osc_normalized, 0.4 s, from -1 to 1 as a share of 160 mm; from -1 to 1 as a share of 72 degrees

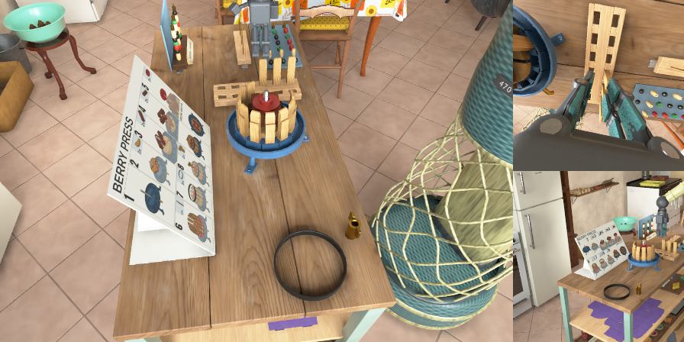R 605 -467 171, 0 1 -100, -36 -93 -1, 25. Base. Camera 909 414 726, -19 -61 -77, -95 32 -1

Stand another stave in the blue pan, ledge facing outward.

[0.001, -0.119, -0.119, 0.002, -0.003, 0.097, 0.55, 0.000, 0.000, 0.000]
